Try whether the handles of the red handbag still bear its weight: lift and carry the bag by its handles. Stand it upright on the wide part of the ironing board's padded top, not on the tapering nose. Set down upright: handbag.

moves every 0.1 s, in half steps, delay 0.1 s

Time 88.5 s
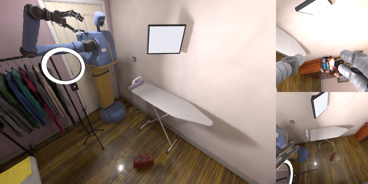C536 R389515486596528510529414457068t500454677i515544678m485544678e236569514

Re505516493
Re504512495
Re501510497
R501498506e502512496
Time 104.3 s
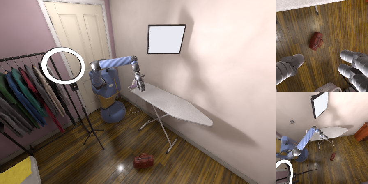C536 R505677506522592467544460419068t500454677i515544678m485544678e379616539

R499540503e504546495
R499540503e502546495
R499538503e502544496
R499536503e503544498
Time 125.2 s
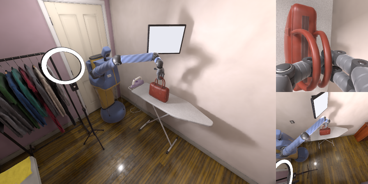C536 R569663549522590538564457564000t500493675i515507677m485504675e437604554

Ri500492497
hold
R498494504t500508496i500491496m500494497
hold
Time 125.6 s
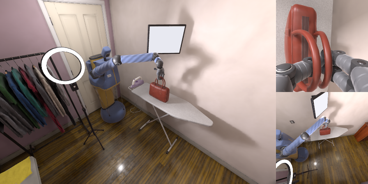C536 R569663549522590538564457564000t500494676i515507677m485504677e437605554

hold
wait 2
R498492504i500492497
hold
R498494504t500509496
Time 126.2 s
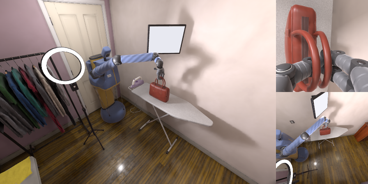C536 R569663549522590538564457564000t500493676i515506677m485504676e437604554

hold
Rt500508496
R498498504t500504498i500496498m500498499
Rt500499500i500499500m500501500
Rt500497500i500501500m500503500
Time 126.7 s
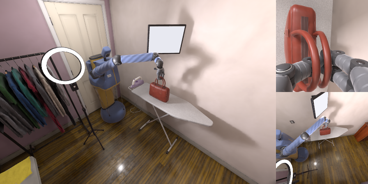C536 R569663549522590538564457564000t500493676i515506678m485504676e437605554

Rt500496500i500503500m500504500
Rt500496500i500504500m500505500
Rt500493500i500509500m500508501
Rt500483500i500518500m500516501
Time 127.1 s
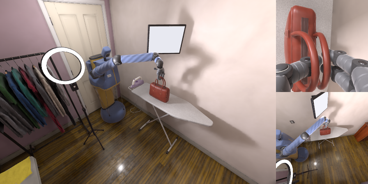C536 R569663549522590538564457564000t500488676i515509678m485509676e437605554

Rt500480499i500528499m500521501
Rt500473499i500527498m500524501
Rt500483500i500526498m500518501
Rt500491501i500509501
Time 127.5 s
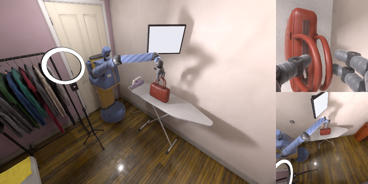C536 R569663549522590538564458564047t500464676i515536677m485531678e437604554

Rt500499501i500500501
R498500505i500494502
hold
R498498504
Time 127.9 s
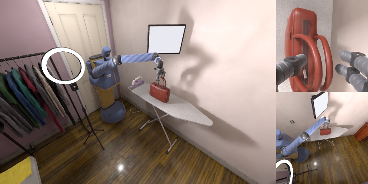C536 R569663549522590538564458564057t500460676i515540678m485538678e438605554

Ri500499500
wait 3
R497498506
hold
hold
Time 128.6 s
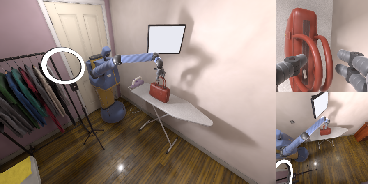C536 R569663549522590538564458564056t500460676i515538678m485538678e437604554

R498498504
hold
Rt500497500i500504500m500504500
R497496502t500488500i500512500m500512500
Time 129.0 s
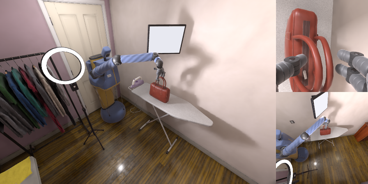C536 R569663549522590538564458564056t500460676i515538678m485538678e437604554

R496492500t500486500i500514500m500515500
R494484497
R492474493m500506500
R489460488
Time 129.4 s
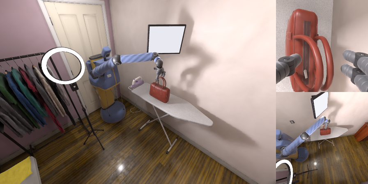C536 R568662548522590538564458564081t500447677i515551678m485551678e437604554

R485448481
R475442468
R464440456
R460448454
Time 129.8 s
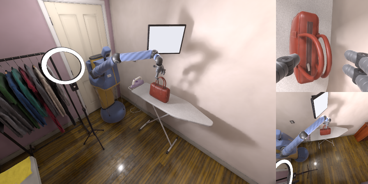C536 R565652543522590538564458564084t500446676i515552678m485553678e435600557

R462460457
R471472468
R479480480
R488490491
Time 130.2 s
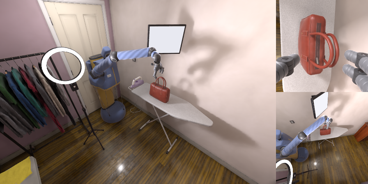C536 R557643533522590538564457564084t500446676i515552678m485553678e430595555

R496494500
hold
hold
hold
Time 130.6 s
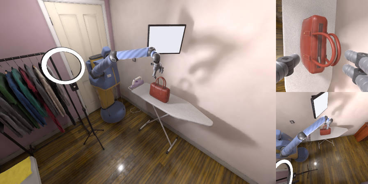C536 R556642532522590538564458564084t500446676i515552678m485553678e429594555

R498498504499500498500
hold
hold
hold
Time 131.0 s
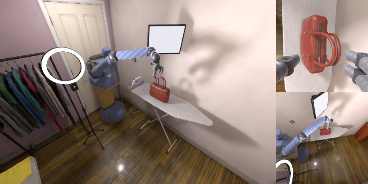C536 R556642532522590538564457564084t500446676i515552678m485553678e429594554

hold
hold
hold
hold
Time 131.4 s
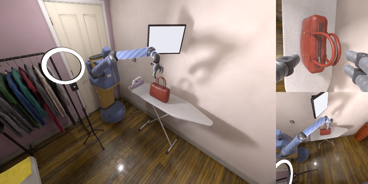C536 R556642532522590538564457564084t500446676i515552678m485553678e429594554

hold
hold
hold
hold
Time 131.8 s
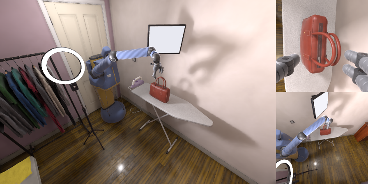C536 R556642532522590538564457564084t500446676i515552678m485553678e429594554

done
